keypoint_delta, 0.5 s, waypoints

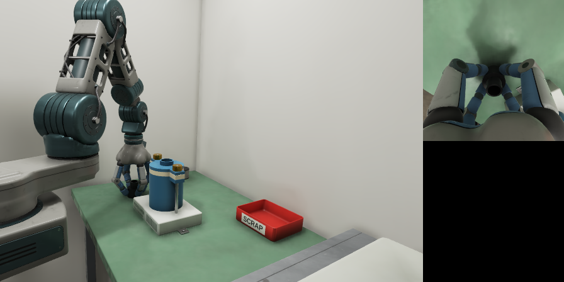R -244 350 902, 0 100 0, 65 -1 -76, 38, tips 0 -28 156, 29 0 157, 0 29 157, -28 0 156. Base. Camera 375, 1 19 98, 100 -5 0

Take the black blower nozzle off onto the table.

R501502499484499520516500483t500487501i513500500m500512500r487500500 B500500500
